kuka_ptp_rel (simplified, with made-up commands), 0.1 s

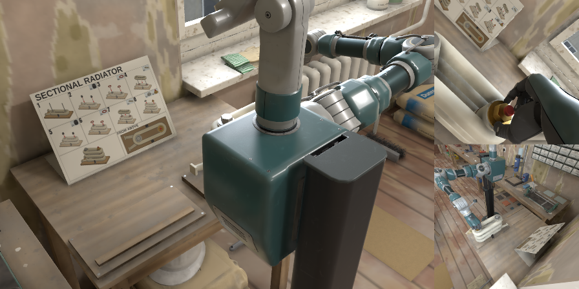R joints 40 96 -50 101 97 -42 -8, 473 -461 204, 0 -1 -100, 98 20 0, 22, tips 15 21 125, 15 71 125, 6 43 74, -10 40 66, -22 39 59. Torso joints 733. Base. Camera -391 494 941, 62 -52 -59, -65 -76 -1

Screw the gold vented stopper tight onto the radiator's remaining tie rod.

GRIP(14.9)
SET_thumb({thumb_x 0.1, thumb_y 2.1, thumb_z 0.0})
SET_index({index_x 0.1, index_y -2.0, index_z 0.1})
